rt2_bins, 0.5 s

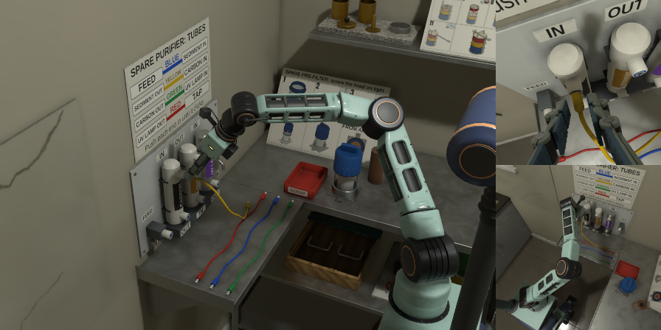R 687 -33 278, 56 -2 -83, -4 -100 -1, 27. Base. Camera -30 1148 1189, 36 -76 -54, -90 -43 0

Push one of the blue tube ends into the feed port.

0 95 132 150 129 127 167 206 128 128 128
